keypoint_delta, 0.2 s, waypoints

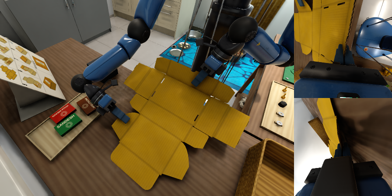R -78 501 288, 76 48 -43, -28 85 45, 7. L 212 402 411, -39 92 -9, 57 31 76, 7. Base. Camera 1308, 2 78 63, 100 -2 0

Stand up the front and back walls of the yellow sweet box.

R502487496489498482489489468 L496521480504501506511507515 B500500500
